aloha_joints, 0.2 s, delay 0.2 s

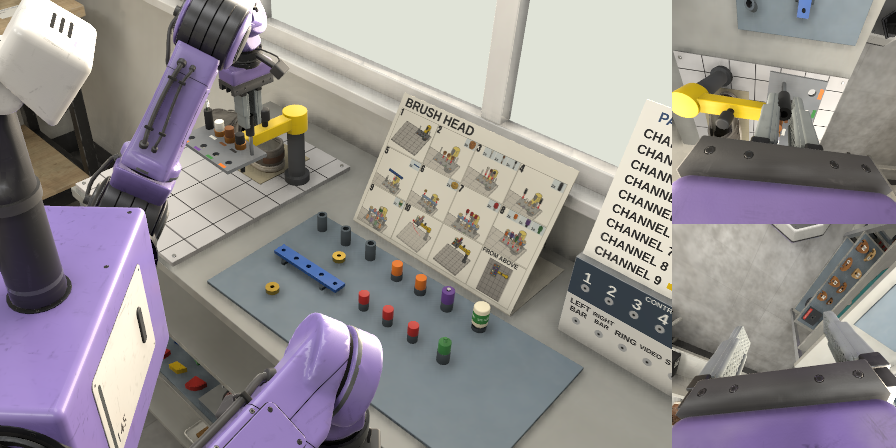R joints 150 52 57 121 -17 -109 93, 380 -188 333, 0 0 -100, 0 100 0, 94. L joints 152 20 -83 94 50 -78 62, 185 687 274, 0 0 -100, -71 -70 0, 17. Torso joints 748. Base. Camera 398 -591 1001, -3 79 -61, 100 3 0
[2.654, 0.341, -1.446, 1.634, 0.873, -1.366, 1.084, 0.18, 2.624, 0.910, 0.996, 2.108, -0.300, -1.897, 1.616, 1.00, 0.748, 0.000, 0.000, 0.000]

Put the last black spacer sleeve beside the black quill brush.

[2.645, 0.352, -1.434, 1.649, 0.871, -1.332, 1.065, 0.00, 2.624, 0.910, 0.996, 2.108, -0.300, -1.897, 1.616, 1.00, 0.748, 0.000, 0.000, 0.000]
